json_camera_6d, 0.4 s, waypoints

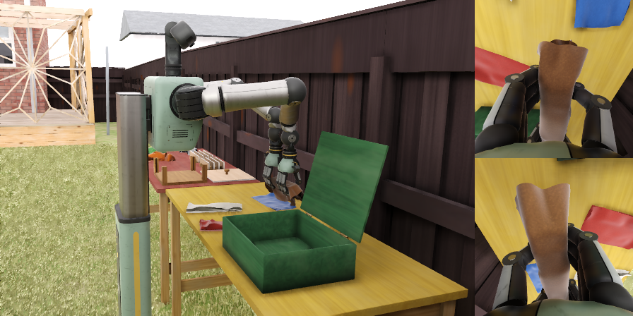R 218 142 1894, -1 98 19, -94 6 -33, 8, tips 0 -18 145, 23 4 146, 0 7 147, -23 8 147. L 169 119 2022, -2 98 18, 94 -4 34, 21, tips 0 25 144, 23 -8 145, 0 -14 147, -23 -14 146. Base. Camera 634, 1 -98 -18
{"right": {"position": [0.218, 0.142, 1.894], "rotation": [0.333, 0.176, -0.926, -0.943, 0.057, -0.328], "gripper": 0.008, "thumb": [0.000, -0.018, 0.145], "index": [0.023, 0.004, 0.146], "middle": [0.000, 0.007, 0.147], "ring": [-0.023, 0.008, 0.147]}, "left": {"position": [0.169, 0.119, 2.022], "rotation": [-0.340, -0.178, 0.924, 0.940, -0.044, 0.337], "gripper": 0.021, "thumb": [0.000, 0.025, 0.144], "index": [0.023, -0.008, 0.145], "middle": [0.000, -0.014, 0.147], "ring": [-0.023, -0.014, 0.146]}, "base": [0.000, 0.000, 0.000]}

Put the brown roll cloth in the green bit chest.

{"right": {"position": [0.105, 0.079, 1.838], "rotation": [0.325, 0.170, -0.930, -0.946, 0.048, -0.321], "gripper": 0.000, "thumb": [0.000, -0.016, 0.144], "index": [0.023, 0.004, 0.146], "middle": [0.000, 0.005, 0.146], "ring": [-0.023, 0.007, 0.146]}, "left": {"position": [0.057, 0.056, 1.965], "rotation": [-0.328, -0.180, 0.927, 0.944, -0.044, 0.326], "gripper": 0.006, "thumb": [0.000, 0.011, 0.140], "index": [0.023, -0.004, 0.144], "middle": [0.000, -0.005, 0.143], "ring": [-0.023, -0.006, 0.144]}, "base": [0.000, -0.002, 0.000]}
